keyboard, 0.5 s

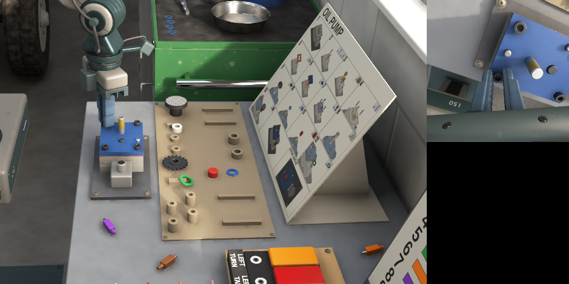R -179 699 1180, 0 100 0, 54 0 -84, 12. Base. Camera 766, 3 53 85, 100 -5 0

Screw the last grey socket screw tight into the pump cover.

> e64 x12
